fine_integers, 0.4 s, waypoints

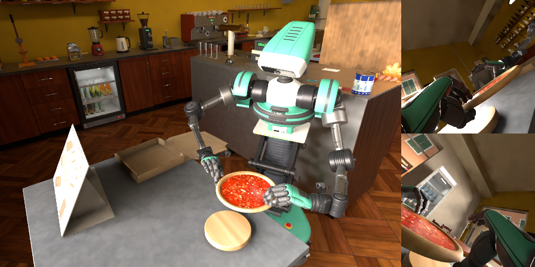R 637 -94 922, 71 55 -45, 35 27 89, 96, tips 16 -9 122, 21 105 124, 4 107 126, -13 107 122, -28 104 102. L 625 101 893, 25 -78 -57, -17 54 -82, 20, tips 15 -30 124, 21 -65 125, 4 -65 124, -13 -64 121, -28 -64 109. Base. Camera 1354 234 1532, -78 -44 -46, -48 88 -3
63731,-9450,92236,10283,21021,12983,9600,1551,-852,12234,2110,10548,12429,386,10663,12557,-1258,10660,12177,-2796,10412,10236,62481,10096,89279,-4039,26289,-13813,1990,1476,-3050,12358,2121,-6533,12519,402,-6548,12445,-1262,-6384,12103,-2797,-6358,10929,0,0,0

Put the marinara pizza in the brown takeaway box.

63912,-9454,92100,10325,21039,12971,9600,1594,-753,12255,2105,10553,12453,390,10645,12536,-1256,10658,12179,-2783,10410,10260,62661,10109,89131,-4080,26321,-13775,484,1522,-3346,12342,2113,-6370,12489,402,-6479,12416,-1259,-6374,12098,-2793,-6353,10931,-6588,-2895,584
